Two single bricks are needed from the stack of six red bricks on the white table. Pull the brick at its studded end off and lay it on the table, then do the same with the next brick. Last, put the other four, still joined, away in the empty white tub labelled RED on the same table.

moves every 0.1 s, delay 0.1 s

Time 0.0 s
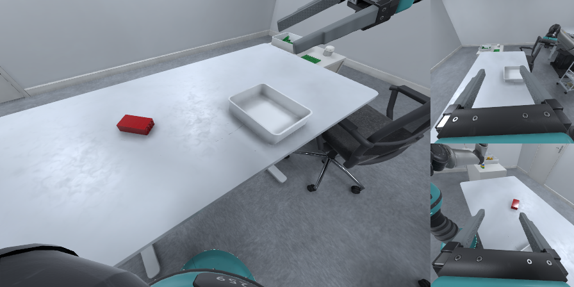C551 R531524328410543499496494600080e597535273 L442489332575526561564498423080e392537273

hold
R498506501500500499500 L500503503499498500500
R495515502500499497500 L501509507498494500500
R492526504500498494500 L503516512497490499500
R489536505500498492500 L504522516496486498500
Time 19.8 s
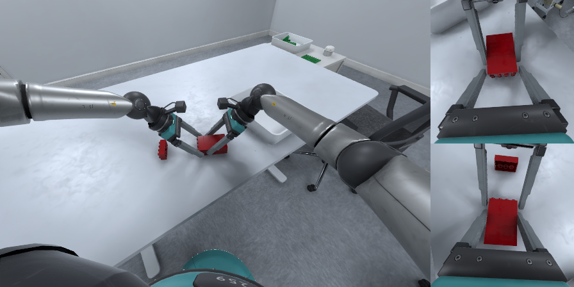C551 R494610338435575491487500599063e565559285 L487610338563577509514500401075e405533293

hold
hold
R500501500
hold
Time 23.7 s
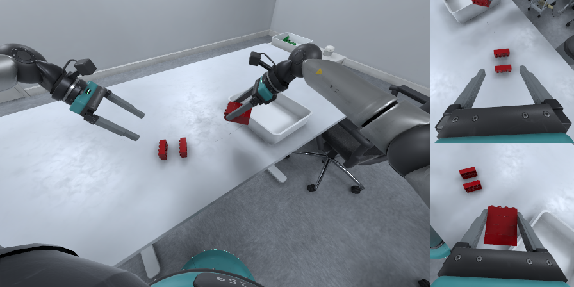C551 R517586358438576522535501594063e580548283 L444579332564576509514500401080e386527262

R529496524500518500500 L494495499
R529498524500518500500
R530499524501517500500
R529499524501517500500
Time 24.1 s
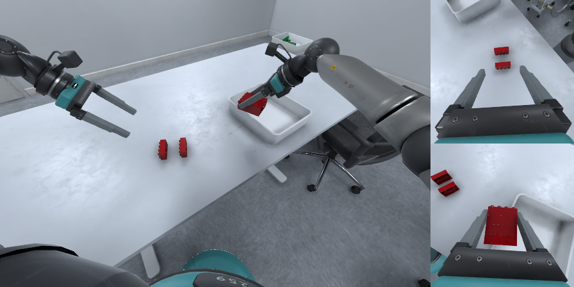C551 R530584368447576538559501581063e583546282 L442577332564576509514500401080e386526262

R529499524500517500500
R529501523500517499500 L500500500
R526504521500516499500
R522508517499513499500
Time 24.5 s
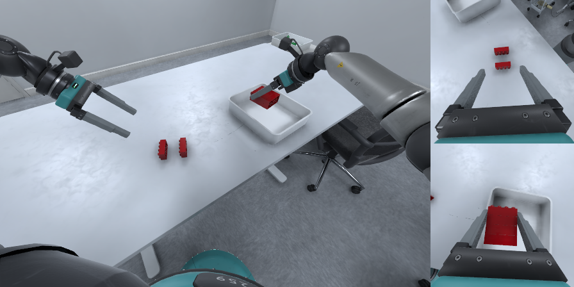C551 R543585379459576550577500563063e582544283 L442577332564576509514500401080e386526262

R517508513499510499500
R512506508500507499500
R505502504
R502501501500501500500
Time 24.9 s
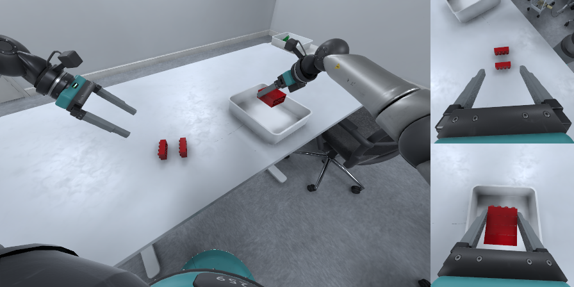C551 R550588384467577555585500552063e580544284 L442577332564576509514500401080e386526262

hold
hold
R500509500
R499519500
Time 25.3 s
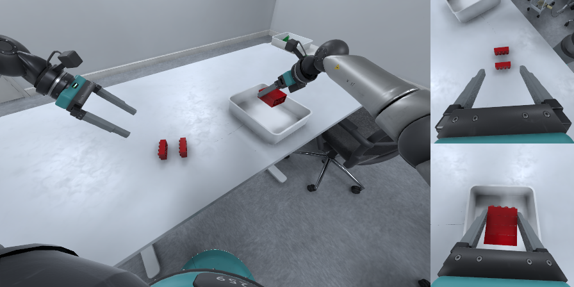C551 R550588384467577555585500552063e580544284 L442577332564576509514500401080e386526262

R499527500
R500531500
R500529500
R500524500
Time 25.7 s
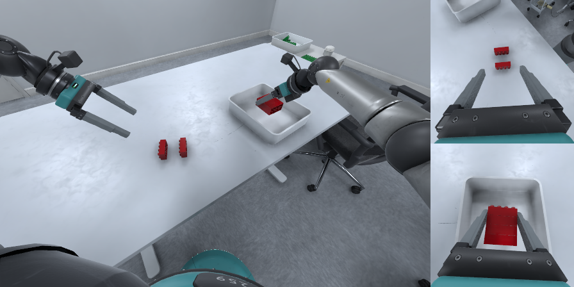C551 R550601383466577554585500552063e577550284 L442577332564576509514500401080e386526262

R500518500
R500512500
R500509500
R500508500
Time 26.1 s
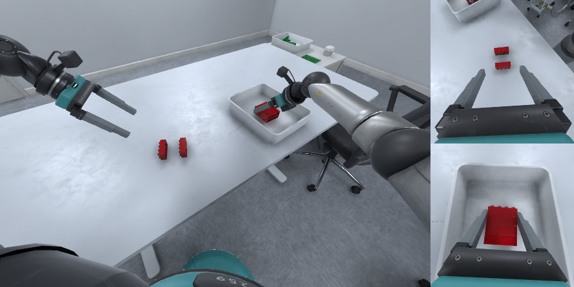C551 R550608383466577554585500552063e574552284 L442577332564576509514500401080e386526262

R500505500
hold
hold
R500501500500500500517
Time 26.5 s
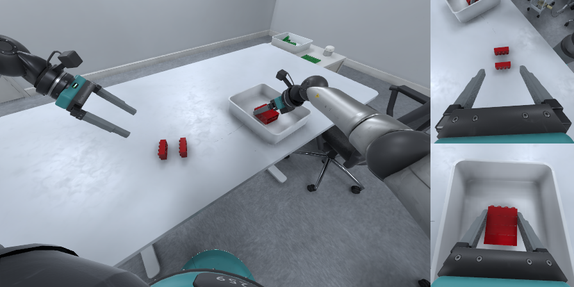C551 R550609384466577555585500552063e574553285 L442577332564576509514500401080e386526262

hold
hold
R500499500
hold
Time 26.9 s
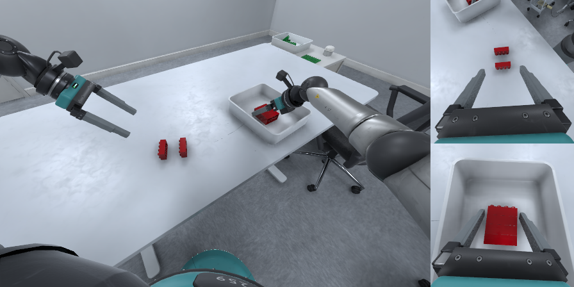C551 R550610384466577555585500552080e574553284 L442577332564576509514500401080e386526262

hold
R500494499
R501485499
R502474498
